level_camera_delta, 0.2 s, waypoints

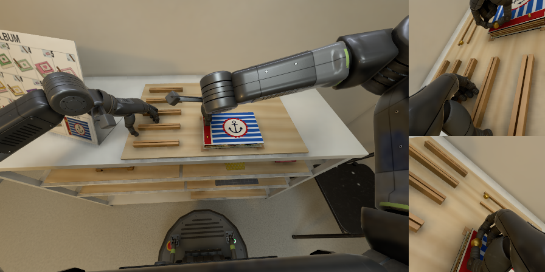R 13 375 336, 0 100 0, -2 0 100, 5, tips 18 33 106, 18 60 108, 6 45 63, -10 41 57, -21 41 51. L -208 387 309, 0 100 1, -67 1 -74, 68, tips 15 -5 124, 20 -88 125, 5 -89 125, -13 -89 122, -27 -92 108. Base. Head -3 47. Camera 1270, 1 82 57, 100 -1 0

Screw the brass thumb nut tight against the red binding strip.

R500500500499541500495t500505498i500494496m500500500r500501499l500501500 L500505499500500500499t501500500i500501500m500500500r500501500l500500500 B500500500
